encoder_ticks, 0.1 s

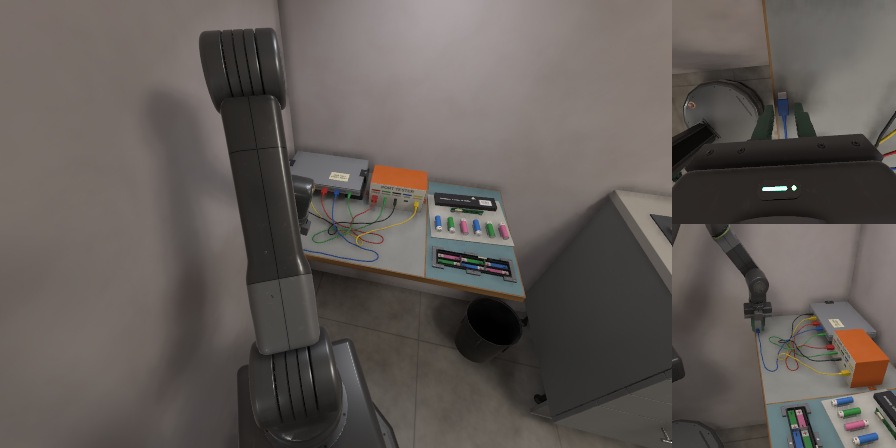R joints 3 48 96 21 32 -81, 515 -40 822, 9 18 -98, 88 -48 -1, 29. Torso joints 473. Camera -90 -21 1516, 67 -18 -72, -26 -97 0
2077,2597,3145,2284,2412,1126,29,473

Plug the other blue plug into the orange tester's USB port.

2077,2606,3144,2289,2403,1120,29,473
